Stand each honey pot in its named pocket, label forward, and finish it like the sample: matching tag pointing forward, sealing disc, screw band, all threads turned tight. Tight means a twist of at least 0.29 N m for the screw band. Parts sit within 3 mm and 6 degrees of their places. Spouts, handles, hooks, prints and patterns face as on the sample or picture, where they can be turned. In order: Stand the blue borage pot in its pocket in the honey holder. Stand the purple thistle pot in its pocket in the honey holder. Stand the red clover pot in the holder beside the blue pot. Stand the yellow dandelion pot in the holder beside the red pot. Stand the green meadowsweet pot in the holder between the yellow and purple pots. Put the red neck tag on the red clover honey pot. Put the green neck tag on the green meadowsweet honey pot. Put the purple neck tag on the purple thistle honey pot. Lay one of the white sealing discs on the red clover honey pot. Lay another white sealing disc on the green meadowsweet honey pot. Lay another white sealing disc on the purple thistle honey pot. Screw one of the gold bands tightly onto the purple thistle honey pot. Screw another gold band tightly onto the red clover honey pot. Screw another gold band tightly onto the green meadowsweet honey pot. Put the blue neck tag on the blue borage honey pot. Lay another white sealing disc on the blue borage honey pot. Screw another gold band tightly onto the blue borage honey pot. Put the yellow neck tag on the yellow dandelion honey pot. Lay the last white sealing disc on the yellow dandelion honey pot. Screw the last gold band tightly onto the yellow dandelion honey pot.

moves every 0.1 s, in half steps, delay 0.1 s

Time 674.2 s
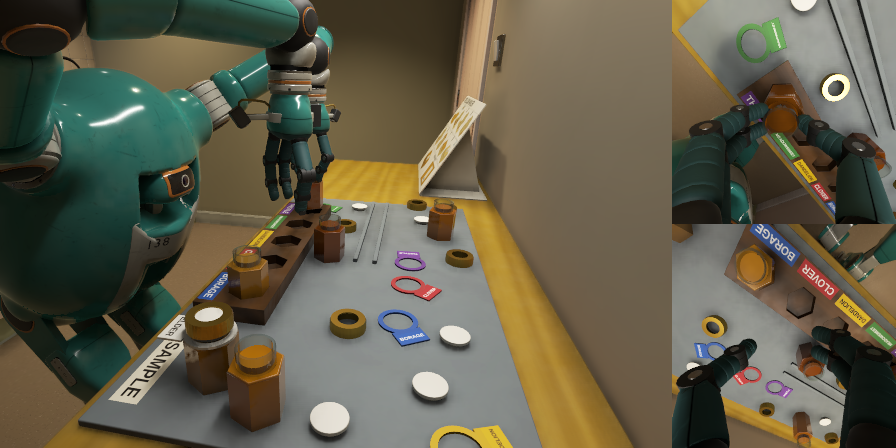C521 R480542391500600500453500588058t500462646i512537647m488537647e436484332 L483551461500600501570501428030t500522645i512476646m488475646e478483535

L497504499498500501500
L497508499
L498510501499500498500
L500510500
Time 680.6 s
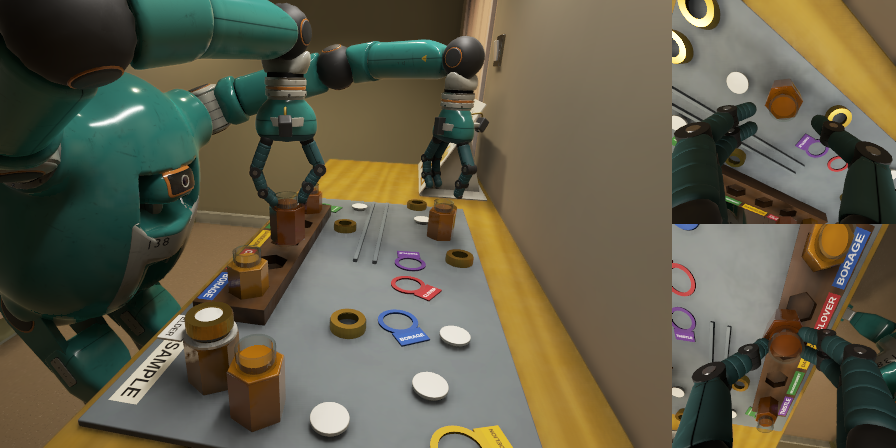C521 R477544399501600500402501480029t500477645i512523646m488524646e443490335 L552550441500600500541500409059t500538645i512463646m488463646e497496491

R470526479501464502500
R483524488500480500500
hold
R500504500500498500500
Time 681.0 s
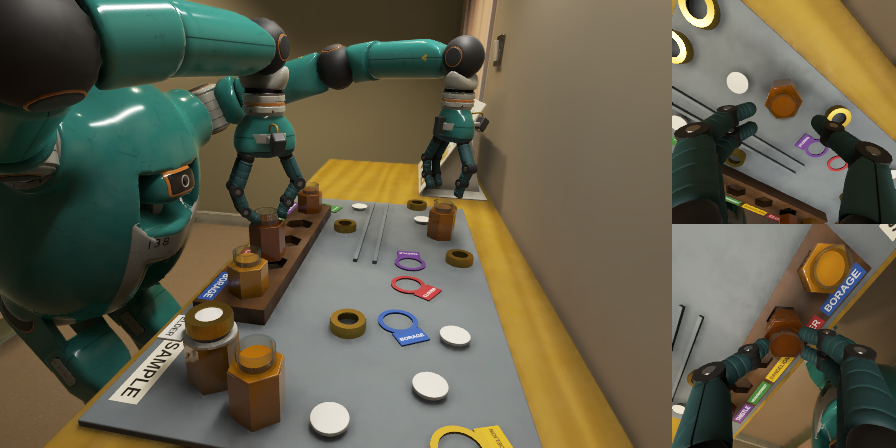C521 R471550395501600500410501457029t500477645i512523646m488524646e439494328 L552550440500600500541500409059t500538645i512463646m488463646e497496491

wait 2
R500498500
R500500500
R503500501
R504502500
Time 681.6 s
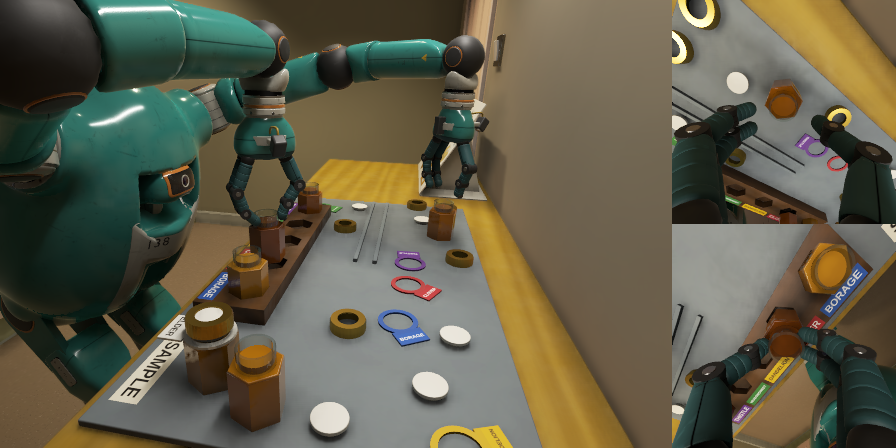C521 R471550395500600500410501456029t500477645i512523646m488524646e439495328 L552550441500600500541500409059t500538645i512463646m488463646e497496491

R504504500498502501500
R503506501
R501508502
R498510501
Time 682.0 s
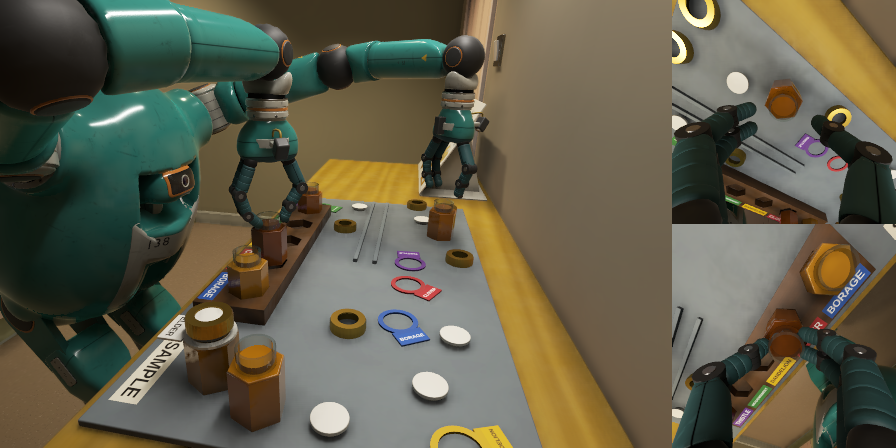C521 R472551395500600500410500457029t500477645i512523646m488524646e440495329 L552550441500600500541500409059t500538645i512463646m488463646e497496491

R498510501
R500508500
R500508500
R500510500
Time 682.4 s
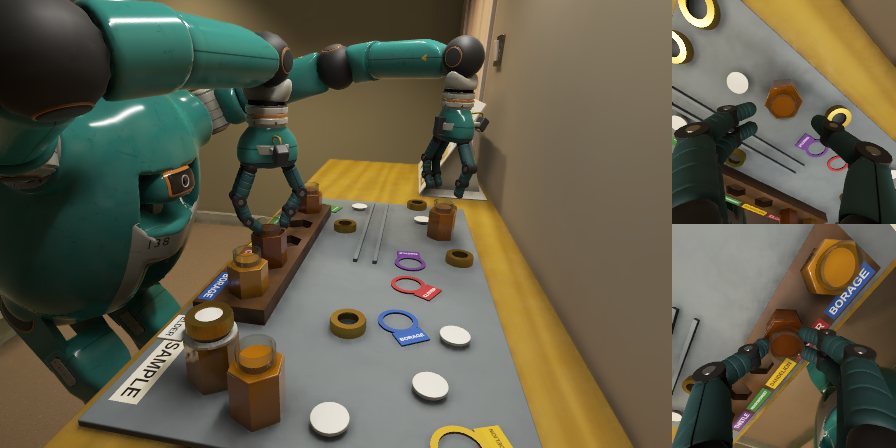C521 R472554396500600499410500457029t500477645i512523646m488524646e440496329 L552550440500600500541500409059t500538645i512463646m488463646e497496491

R500510500
R500510500
R500508500
R500504500
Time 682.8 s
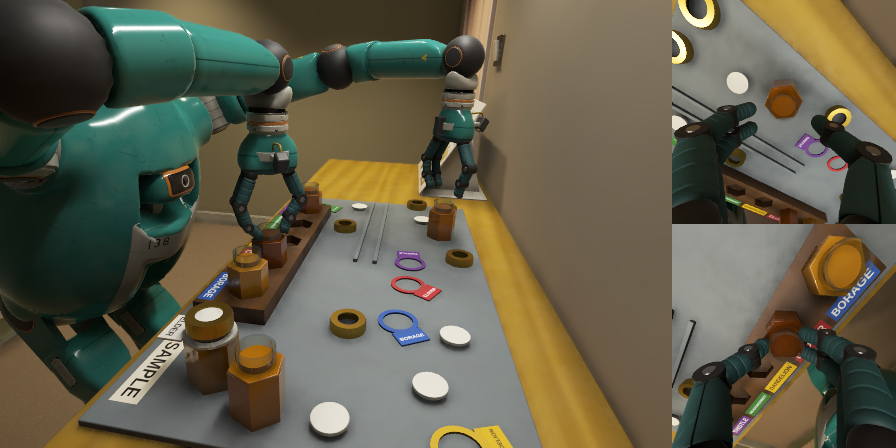C521 R472556395500600499410500457029t500477645i512523646m488524646e441497328 L552550440500600500541500409059t500538645i512463646m488463646e497496491

hold
hold
Rt500512496i500490497m500490497 L502514499t500495500i500505500m500505500
R500498500502500499500t500501500i500499500m500499500 L504528500
Rt500499500i500501500m500501500 L503536501t500495500
